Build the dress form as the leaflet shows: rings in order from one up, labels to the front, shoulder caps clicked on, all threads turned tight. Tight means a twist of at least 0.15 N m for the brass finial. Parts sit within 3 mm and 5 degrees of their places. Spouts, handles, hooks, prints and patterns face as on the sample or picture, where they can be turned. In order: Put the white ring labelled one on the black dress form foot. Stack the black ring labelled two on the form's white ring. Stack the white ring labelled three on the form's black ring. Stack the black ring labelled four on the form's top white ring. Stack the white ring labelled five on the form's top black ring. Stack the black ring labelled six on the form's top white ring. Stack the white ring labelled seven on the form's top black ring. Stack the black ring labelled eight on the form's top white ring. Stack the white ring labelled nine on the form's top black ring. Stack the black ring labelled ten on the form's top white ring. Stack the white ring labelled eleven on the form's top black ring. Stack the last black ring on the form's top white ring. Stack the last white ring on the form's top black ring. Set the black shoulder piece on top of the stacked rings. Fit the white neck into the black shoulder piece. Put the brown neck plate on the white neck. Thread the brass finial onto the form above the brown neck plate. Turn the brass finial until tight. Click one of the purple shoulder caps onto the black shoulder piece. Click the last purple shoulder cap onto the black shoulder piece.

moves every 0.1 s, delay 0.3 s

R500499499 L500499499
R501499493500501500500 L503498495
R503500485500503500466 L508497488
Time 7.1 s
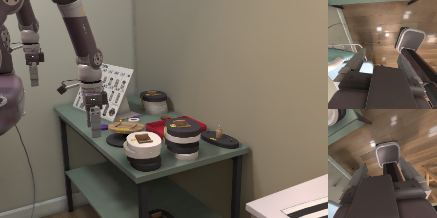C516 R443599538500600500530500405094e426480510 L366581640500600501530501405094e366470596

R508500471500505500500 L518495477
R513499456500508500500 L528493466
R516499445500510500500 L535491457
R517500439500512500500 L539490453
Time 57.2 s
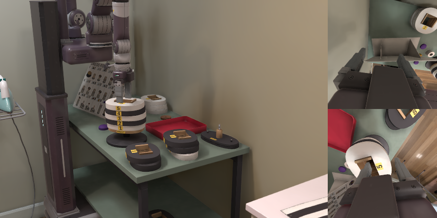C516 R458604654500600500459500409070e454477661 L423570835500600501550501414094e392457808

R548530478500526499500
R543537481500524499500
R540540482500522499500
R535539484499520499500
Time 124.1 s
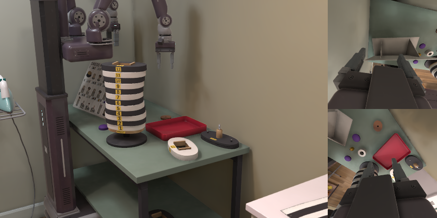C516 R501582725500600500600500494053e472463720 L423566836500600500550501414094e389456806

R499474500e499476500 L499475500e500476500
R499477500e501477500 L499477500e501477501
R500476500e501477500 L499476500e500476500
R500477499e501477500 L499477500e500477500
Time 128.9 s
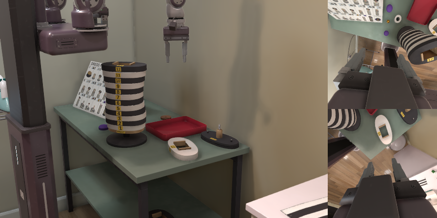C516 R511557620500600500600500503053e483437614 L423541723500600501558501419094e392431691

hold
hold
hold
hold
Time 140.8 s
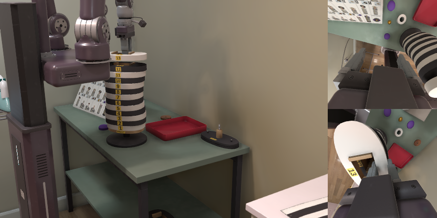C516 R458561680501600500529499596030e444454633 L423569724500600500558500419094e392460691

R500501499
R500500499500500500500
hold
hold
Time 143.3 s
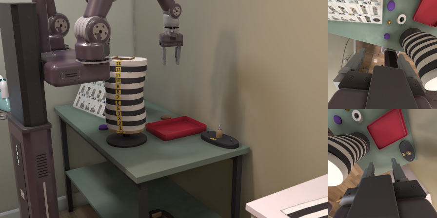C516 R508571671497599511598501520051e471463633 L423569724500600500558500419094e392460691

R543547491503527498500
R542547491503527498500
R542547491503526498500
R542548491502526498500
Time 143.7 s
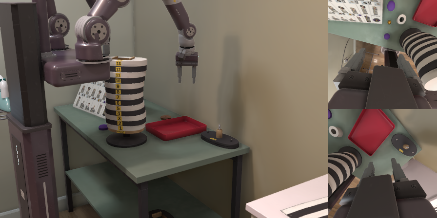C516 R526591669501599515599501483051e487478636 L423569724500600500558500419094e392460691

R542548491502526497500
R541546491502525497500
R537541492502523497500
R531534493502520497500
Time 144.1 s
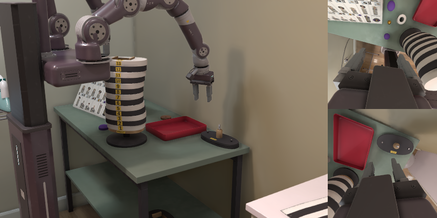C516 R544611665508598515585501448051e500497636 L423569724500600500558500419094e391460691

R522524495502514497500
R514516497501509498500
R506508498
R502502499500502499500
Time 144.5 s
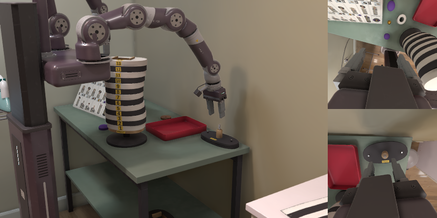C516 R559627663515598514566500425051e507518635 L423569723500600500558501419094e391460691

hold
hold
hold
hold
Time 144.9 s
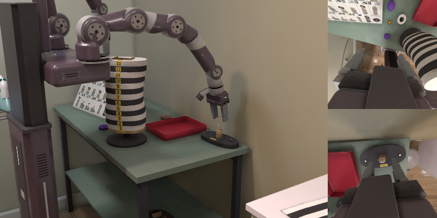C516 R562630662517598514561500421051e508524634 L423569723500600500558501419094e391460691

R498499500
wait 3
R498506500
R497513501500499500500
R497521501
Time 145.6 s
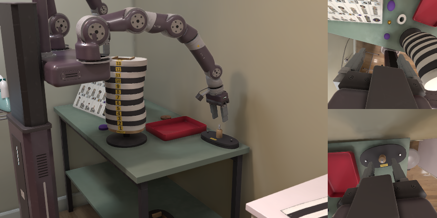C516 R562630662518598514561500421051e508524634 L423569724500600500558501419094e391460691

R497526501
R498528500
R499526499
R499520499
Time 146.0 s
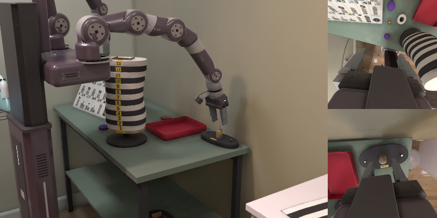C516 R561635663517598514562500421051e508529635 L423569724500600500558501419094e391460691

R499514500
R500507500
R499503500
hold
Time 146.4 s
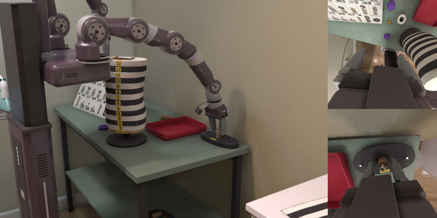C516 R561646663517598513562500421051e506541634 L423569724500600500558501419094e391460691

R499499500500500499460
R499499499500500500460
R499499499500500500460
R500499499500500500490
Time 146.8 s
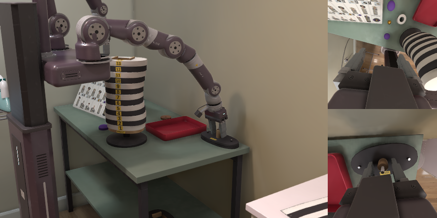C516 R561649663517598514562500421051e506544634 L423569724500600500558501419094e391460691

R500497500500500500490
R499489500500500500490
R497478500
R491463501500498500500
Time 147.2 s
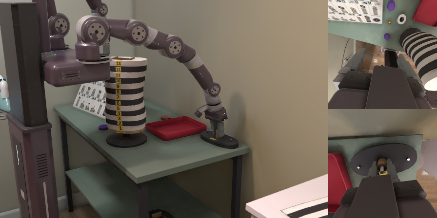C516 R561649663518597514562500421027e506544634 L423569724500600500558501419094e391460691

R482451503500497500500
R475443504500496500500
R471441504500495501500
R470440504500495501500
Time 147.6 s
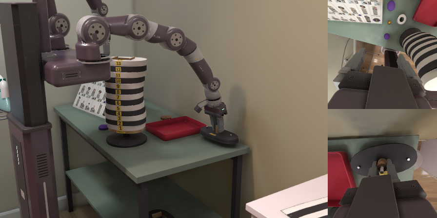C516 R560641663518597514563500422027e507533635 L423569723500600500558501419094e391460691

R470440505500495501500
R470440505500495501500e478441500 Le500500501
R471440504500495501500
R470440504499495501500
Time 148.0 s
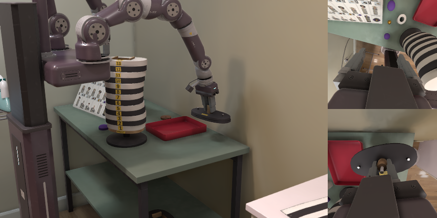C516 R549617664518597516567500426027e502505636 L423569724500600500558501419094e392460691

R470440504499495501500
R470440505500495501500
R471440505500495501500
R470440505500495501500
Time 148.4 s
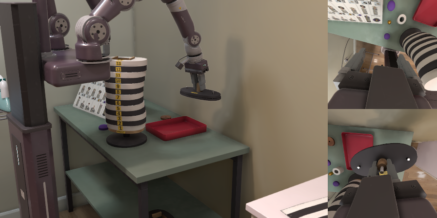C516 R537592666516597516572499431027e491481635 L423569724499600500558501419094e392460691

R469440504500494501500
R465444505500494501500
R459450506500493501500
R449464508500491500500
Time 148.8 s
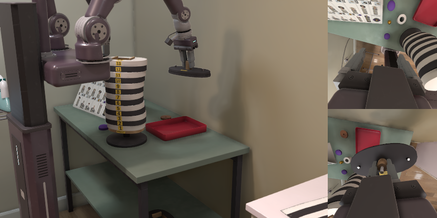C516 R525568668515597517577500436027e475463630 L423569724500600500558501419094e392460691

R440478509500490500500
R434488510500489501500
R433492510500488501500
R433495510500488501500
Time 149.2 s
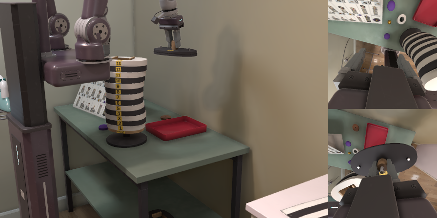C516 R508548670513597519583499444027e458452622 L423569724500600500558501419094e392460691

R435496509500489502500
R442496508500490502500
R450496506500491502500
R463497505500493501500
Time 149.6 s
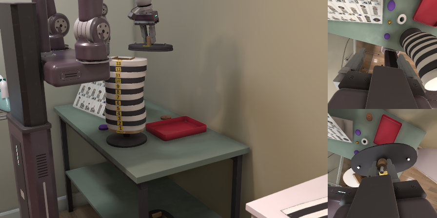C516 R480545674511597520591498458027e444448616 L423569724500600500558501419094e392460691

R476498503500496501500
R488499501
hold
R499499500
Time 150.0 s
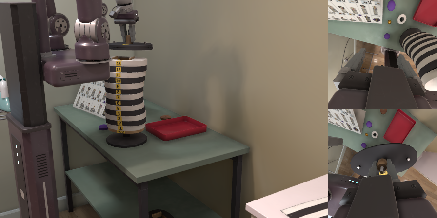C516 R460544677508597521595499470027e438447611 L423569724500600500558500419094e392460691

hold
R500499499
R498502494
R497505489
R495510483501499500500
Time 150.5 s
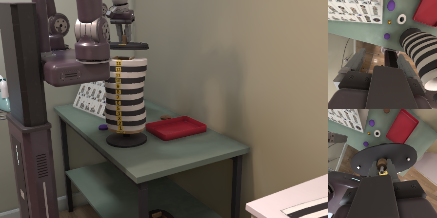C516 R457543677507598521596500471027e438447611 L423569724500600500558500419094e392460691

R494513480
R495514484
R498513491
R499511497 L500500500
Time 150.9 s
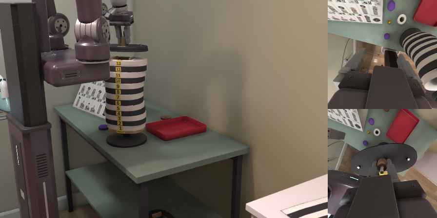C516 R456546673506597522596500472027e437447609 L423569724500600500558500419094e392460691

R500510499
hold
R500501499500500500500
R499499499
